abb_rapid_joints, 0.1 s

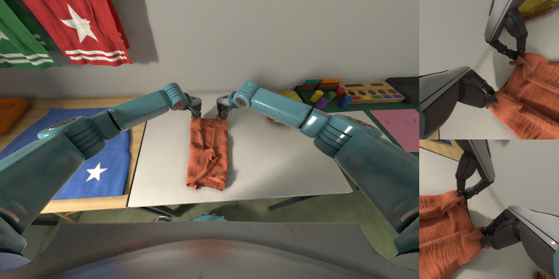R joints 68 21 -75 74 46 -52 29, 606 -61 837, 0 0 -100, 88 47 0, 0, tips 16 37 125, 21 51 126, 5 50 126. L joints 67 21 -75 76 39 -56 39, 602 64 836, 0 0 -100, -93 37 0, 0, tips 15 -39 125, 22 -52 126, 3 -46 123. Torso joints 304. Base. Head 0 57. Camera 139 0 1346, 54 0 -84, 0 -100 0
T_ROB_R: MoveAbsJ [67.9,20.6,-75.2,73.6,45.7,-51.7,28.6], vmax, fine, tool0;
T_ROB_R: g_MoveTo 0.0;
T_ROB_R: Set_thumb [15.7,36.7,125.2];
T_ROB_R: Set_index [21.4,50.7,125.8];
T_ROB_R: Set_middle [4.7,49.7,126.0];
T_ROB_L: MoveAbsJ [67.0,20.7,-75.1,76.3,39.3,-55.5,38.9], vmax, fine, tool0;
T_ROB_L: g_MoveTo 0.0;
T_ROB_L: Set_thumb [15.5,-39.0,125.5];
T_ROB_L: Set_index [21.7,-51.8,126.1];
T_ROB_L: Set_middle [2.7,-46.2,123.4];
Set_torso [304.2];
Set_base [0.0,0.0,0.0];
Set_head [0.0,57.3];

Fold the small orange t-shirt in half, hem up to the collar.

T_ROB_R: MoveAbsJ [68.3,23.2,-74.5,80.7,44.7,-55.9,31.8], vmax, fine, tool0;
T_ROB_R: Set_thumb [19.3,72.6,107.6];
T_ROB_R: Set_index [18.3,25.8,113.1];
T_ROB_R: Set_middle [5.0,37.6,118.2];
T_ROB_L: MoveAbsJ [67.4,23.3,-74.4,83.2,39.1,-59.5,40.8], vmax, fine, tool0;
T_ROB_L: Set_thumb [19.7,-76.4,106.7];
T_ROB_L: Set_index [18.1,-25.9,112.9];
T_ROB_L: Set_middle [4.7,-38.8,119.0];
Set_head [-0.2,57.3];
